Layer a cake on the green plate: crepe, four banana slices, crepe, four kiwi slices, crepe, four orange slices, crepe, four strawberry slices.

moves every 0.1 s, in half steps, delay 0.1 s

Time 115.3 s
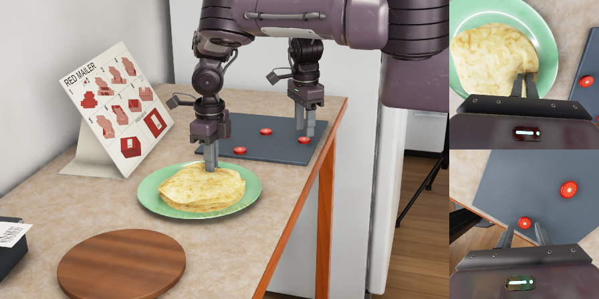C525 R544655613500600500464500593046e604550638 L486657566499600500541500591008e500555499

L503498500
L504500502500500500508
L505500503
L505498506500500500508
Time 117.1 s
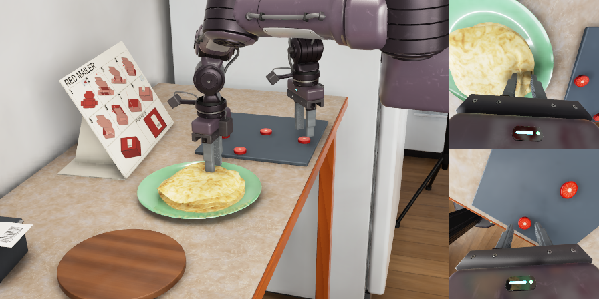C525 R544655613500600500464500593046e604550638 L487657568500600500541500591029e501556502

R502542499500500500484
R503532497
hold
hold
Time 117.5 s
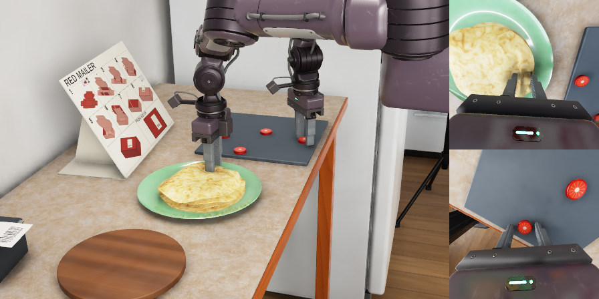C525 R544662613500600500464500593046e601552638 L487657568500600500541500591029e501556502

hold
hold
R500498497500500500497
hold
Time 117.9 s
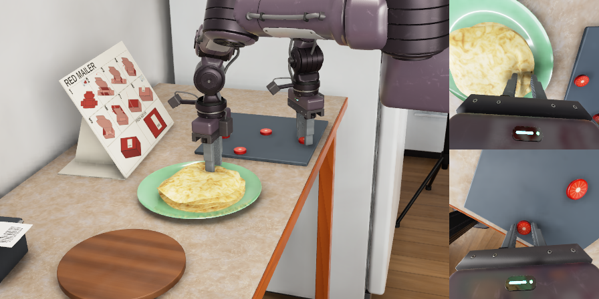C525 R544662613500600500464500593030e602552638 L487657568500600500541500591029e501556502

R500494497 L502496496
R500474497 L502474493
R494450492 L497450487500500500540
R474438475 L485440460500500500540
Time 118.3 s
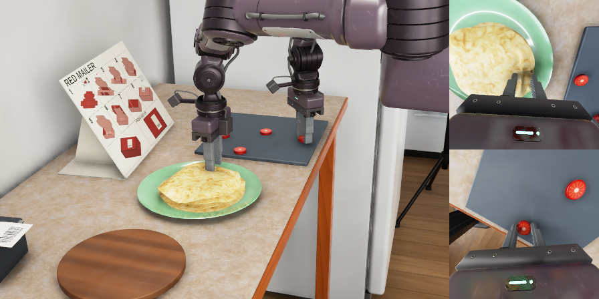C525 R544659613500600500464500593028e602552638 L487655568500600500541500591029e501554501

R453440456 L474444431500500500540
R435456440e416476489 L462460410500500500540
R424474433 L460478401500500500540
R422484434 L458488399500500500540
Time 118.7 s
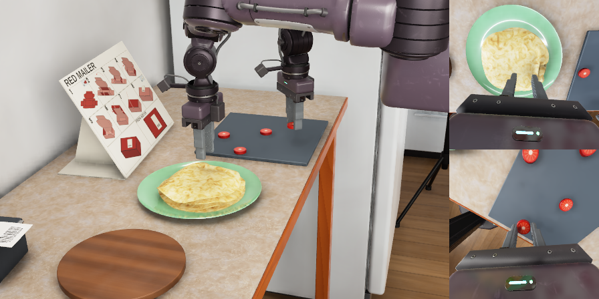C525 R535648605500600500464500593028e593548637 L481643555500600500541500591039e493547486

R427490433 L461492400499500498540e481482417
R427492433 L463494401500500500540
R427494433e407496453 L463496401500500500534
R426494432e411498446 L460498398
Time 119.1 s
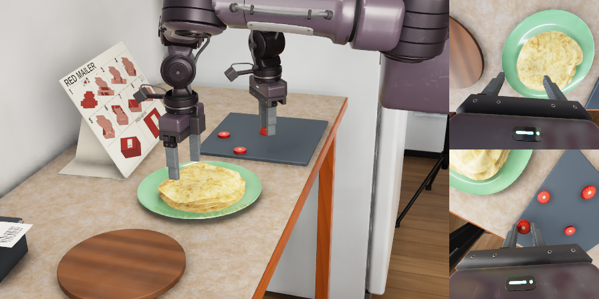C525 R517645590501600500464500593028e572547630 L472642533500600500541500591090e488543466

R422496434 L460498398e502496423
R424498433 L461500400e505496431
R424498433 L460500404e509494438
R427504433 L463506401e513498440
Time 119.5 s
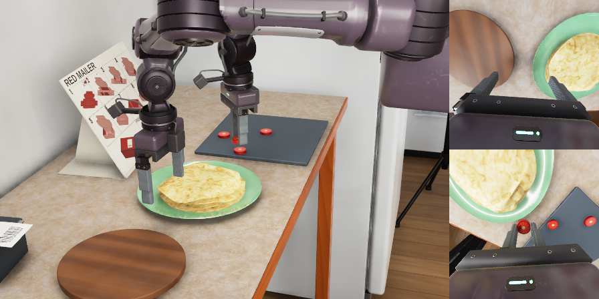C525 R500644575501600500464500593028e553546617 L463641511500600501541500591110e489541447

R425502435 L465506410
R427504436 L480504447
R427506436 L496500483
R429516439
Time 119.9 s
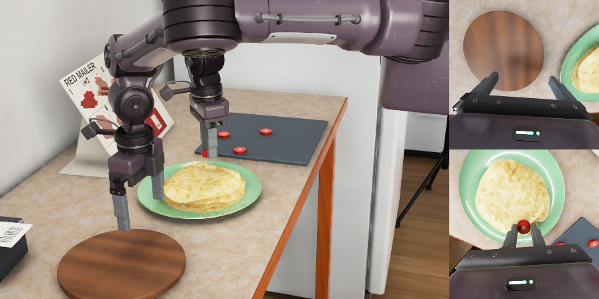C525 R483646560501600500464500593028e540549599 L456643492500600501541499591110e492541435

R433526447
R457534463
R482536484500500503518
R497524500
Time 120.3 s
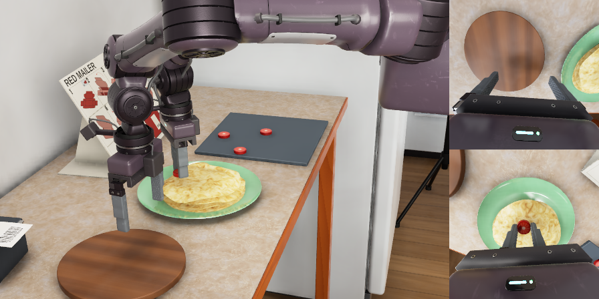C525 R469651547501600500464501593028e532556577 L456643492500600500541500591110e492541435

L504496505
R504498505501500502500
hold
hold
